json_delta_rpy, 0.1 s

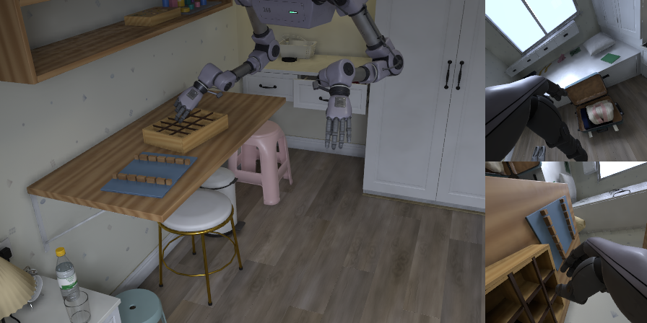R 309 -356 1013, 17 -60 -78, 94 35 -6, 23, tips 15 28 125, 22 66 125, 5 65 125, -11 40 65, -27 37 59. L 306 367 1100, 7 -2 -100, -86 -51 -5, 96, tips 15 12 123, 26 -105 124, 5 -106 125, -16 -106 122, -40 -102 103. Base. Camera 1597 1147 1757, -66 -60 -44, -66 75 -4

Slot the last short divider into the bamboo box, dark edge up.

{"right": {"position": {"x": -0.6, "y": 0.1, "z": 12.1}, "little": {"little_x": -0.1, "little_y": -0.1, "little_z": 1.4}}}
